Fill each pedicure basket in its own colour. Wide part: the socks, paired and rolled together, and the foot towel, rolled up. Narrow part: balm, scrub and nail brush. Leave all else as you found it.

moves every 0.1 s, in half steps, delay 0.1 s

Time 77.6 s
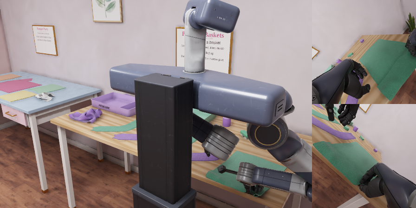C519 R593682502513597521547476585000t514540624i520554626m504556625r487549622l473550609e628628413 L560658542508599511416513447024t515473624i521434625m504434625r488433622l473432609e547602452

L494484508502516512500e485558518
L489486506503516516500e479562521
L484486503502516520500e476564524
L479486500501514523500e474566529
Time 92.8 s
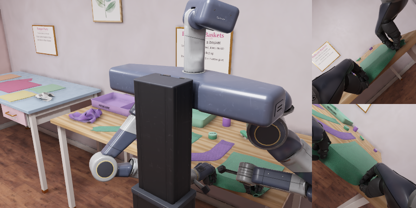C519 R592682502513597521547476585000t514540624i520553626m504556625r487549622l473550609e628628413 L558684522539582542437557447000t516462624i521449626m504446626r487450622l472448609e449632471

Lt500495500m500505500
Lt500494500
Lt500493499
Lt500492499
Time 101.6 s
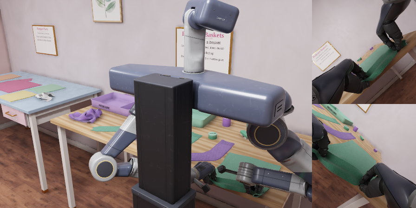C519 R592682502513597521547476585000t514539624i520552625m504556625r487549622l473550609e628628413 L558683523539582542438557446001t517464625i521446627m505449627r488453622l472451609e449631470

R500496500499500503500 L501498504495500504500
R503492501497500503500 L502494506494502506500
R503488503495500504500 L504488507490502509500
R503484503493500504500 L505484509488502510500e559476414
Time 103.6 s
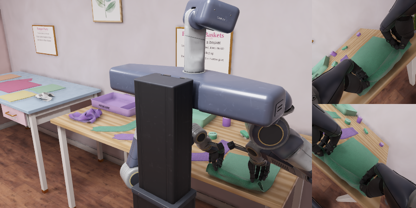C519 R597672508495600499549503587000t514540624i520552625m504555625r487549622l473550609e632625420 L565672532505600500424504435000t517464625i521447626m505450626r488453622l472451609e474651486

R504492507495500506500 L507492510487500511500
R503494503495500504500 L507494508490500509500
R503496501 L504496505494500506500
R501498502498500501500 L501496502
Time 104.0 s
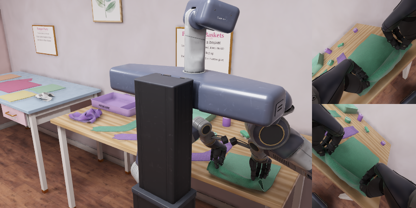C519 R598670509492600495549508587000t514540624i520552625m504555625r487549622l473550609e633625422 L567671534497600492424492435000t517464625i521447626m505450626r488453622l472451609e484654494

R498498501 L498498501498500501500
L498498501
hold
hold
R501500502497500503500 L501500502497500503500
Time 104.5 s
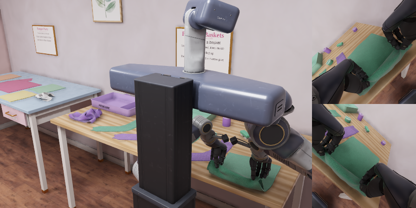C519 R598670509491599495549509587000t514540624i520552625m504555625r487549622l473550609e634625423 L567670534497599490424491435000t517464625i521447626m505450626r488453622l472451609e486654495

R501500504494500506500 L501500504494500506500
R504502505488500510500 L504502507488498510500
R506502506485500513500 L507502508485498513500
R507502508483500514500 L507500508483500514500
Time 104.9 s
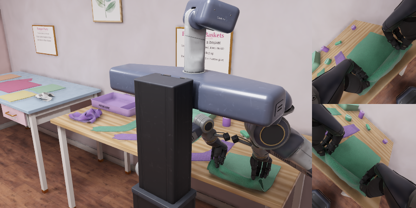C519 R599670510487599490548515586000t514540624i520552625m504555625r487549622l473550609e634624425 L567670535493599485425485436000t517464625i521447626m505450626r488453622l472451609e490655499

R507500510485500513500 L507500508483500514500
R505500509485500513500 L505502509483500514500
R504502507483500514500 L505502509485500513500
R505502509483500512500 L507502510485500511500
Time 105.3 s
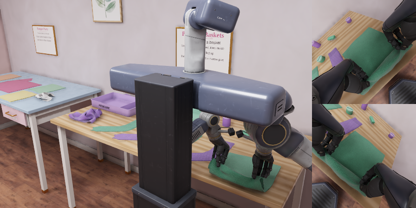C519 R600671511477595478546530583000t514540624i520552625m504555625r487548622l473550609e635623430 L569671537482595473428469438000t517464625i521447626m505450626r488453622l472451609e498655508

R507502508485500511500 L507502510483500512500
R505502509485500513500e507488527 L505502509483500514500
R504502507485500513500 L505502509485500513500
R506502506487500511500 L506502506487500512500
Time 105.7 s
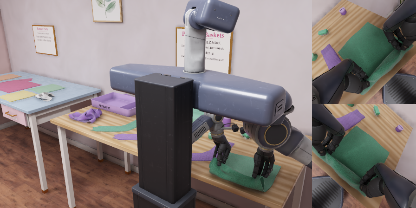C519 R601671513468589467542545579000t514541624i520551625m504555625r487548622l473550609e637621436 L570671538473589462431455443000t517464625i521448626m505450626r488453622l472451609e505653515

R504502505488500510500 L506500505488500510500
R501500504492500507500 L503500503492500507500
R501500502494500506500 L501500504493500504500
hold
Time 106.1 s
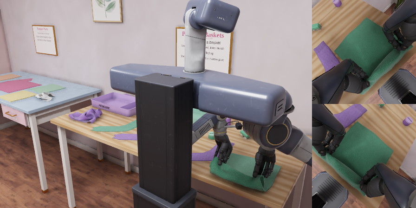C519 R602672514462583459538555574000t514542623i520549624m504556625r487548622l473550609e637620440 L571672540467583454435445447000t517464625i521448626m505450626r488453622l472451609e510651519

R500498500
hold
hold
R497500499
hold
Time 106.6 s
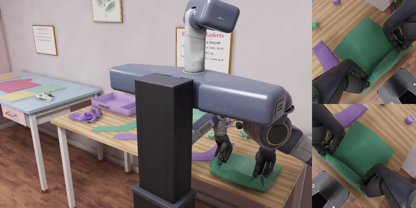C519 R602672514460581458537556574000t514542623i520549624m504556625r487548622l473550609e637620441 L572672540466582453436444448000t517464625i521448626m505450626r488453622l472451609e511651520

R497500499
hold
R497500499
hold
R499500498
hold
R500500500 L498500501502500499500
R501502502501500497500 L501502502
R504506505505500494500 L504506505505500496500
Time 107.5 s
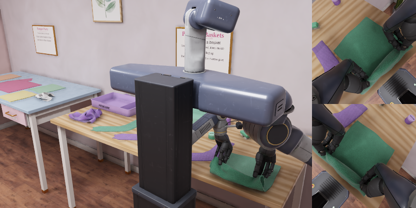C519 R603672514460581458537556574000t514542623i520549624m504556625r487548622l473550609e637620441 L572672540466582453435444448000t517464625i521448626m505450626r488453622l472451609e511651520

R505508509506500494500 L505508509506500494500
R507508510508500493500 L506510511508500493500
R507510508508500493500 L505512509509500495500
R506512506508500493500 L504512507508500493500
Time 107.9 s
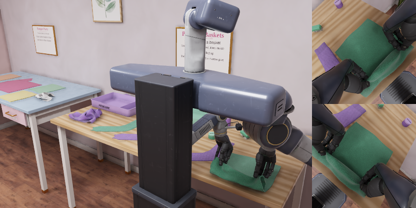C519 R604674516464585461540552576000t514542623i520549624m504556625r487548622l473550609e637621441 L573674542469585457434449446000t517464625i521448626m505450626r488453622l472451609e510652519

R506514506508500493500 L504512507508500493500
R504512505506500494500 L504514507506500494500
R503512503506500494500 L503514503506500494500
R503510503505500494500 L501510504
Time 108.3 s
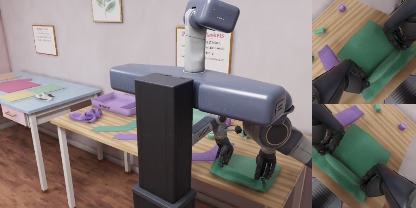C519 R606677518468588466542545579000t514542623i520549624m504556625r487548622l473550609e636622439 L575677544473589462431455443000t517464625i521448626m505450626r488453622l472451609e507652517

R501506502503500497500 L501506502503500497500
R501504502503500497500 L501504502
L498502501502500499500
hold
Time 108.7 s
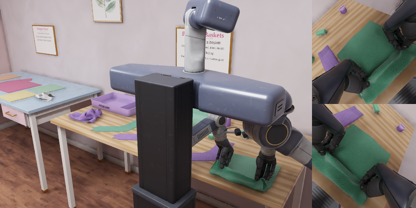C519 R607679519470590469543542580000t514542623i520549624m504556625r487548622l473550609e635623438 L575679545475590464430458442000t517464625i521447626m505450626r488453622l472451609e506653516

hold
hold
R501496502t503517493i500493497m500495498r500501500l499502500 L502496499t501476491i499512495m499506497r499498500l500498500
R501494504t502503498i501504500m500502500r500508500l498508501e506490506 L503492501t499490495i500501498m499496498r499492500l499493501
R499496503501500502500t501488501i501516502m500510500r499521502l499516501 L500494500499500498500t498506499i500488500m499486500r499482500l498480501
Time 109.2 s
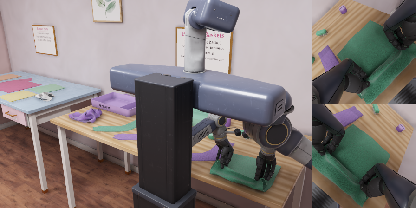C519 R607679519471590469543541580000t514542623i520549624m504556625r487549622l472550609e635623439 L576679545475590465430458442000t517464625i521447626m505450626r488452622l472451609e506653516

Rt501482501i501517501m500513500r500516500l500518500 L500498500t498512499i500485499m500482499r500477501l500483500
R497498499500500500500t500480502i500518501m500512500r501509499l501513499 Lt498514500i499485499m501485499r501485500
Rt500490500r501505498l501507499 Lt499509500i500491499l501494499
Rt500497500i500504500m500502500l501504500 Lt500503500i500497500m500497500l501495499
